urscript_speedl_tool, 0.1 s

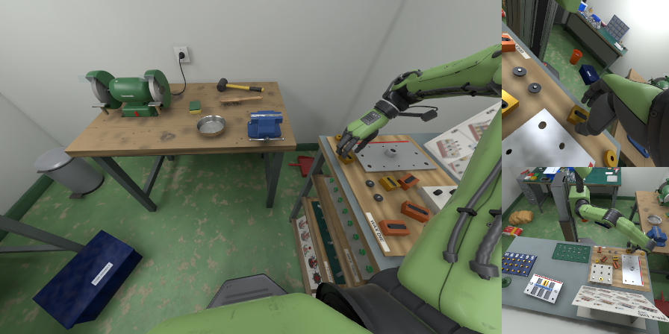R 338 402 403, -1 100 -1, -95 -1 -33, 44, tips 15 17 125, 24 76 125, 6 76 125, -10 40 66. Base. Camera 452, 0 77 64, 100 0 0

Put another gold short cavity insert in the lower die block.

speedl(in_tool([-0.001, 0.002, 0.047, 0.06, -0.03, 0.00]), a=5)
rq_move(139)
set_thumb([0.000, 0.000, 0.000])
set_index([0.000, 0.000, 0.000])
set_middle([0.000, 0.000, 0.000])
set_ring([0.000, 0.000, 0.000])
set_base([0.000, 0.000, 0.00])
